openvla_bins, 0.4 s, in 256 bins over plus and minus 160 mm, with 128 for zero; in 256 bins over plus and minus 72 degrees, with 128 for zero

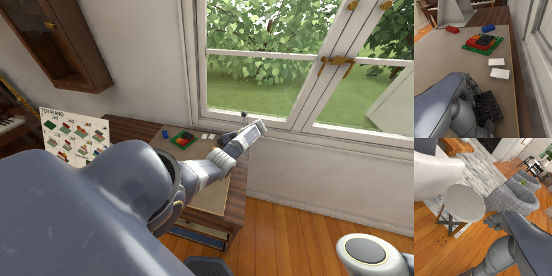R 527 378 115, 2 72 69, 2 69 -72, 96, tips 15 -12 123, 21 106 124, 4 106 125, -13 107 122, -28 104 102. L 114 23 868, -8 33 94, 98 -15 13, 35, tips 16 -13 114, 15 -81 114, 6 -44 71, -10 -41 63, -21 -39 57. Base. Head 48 43. Camera 1410, 0 -73 -68

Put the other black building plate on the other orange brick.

128 128 128 128 128 128 255 128 128 128 128 128 128 128 128 128 128 128 128 128 128 128 97 102 103 128 138 136 53 128 125 128 129 130 128 128 128 126 128 127 126 128 127 126 128 128 128 128 128
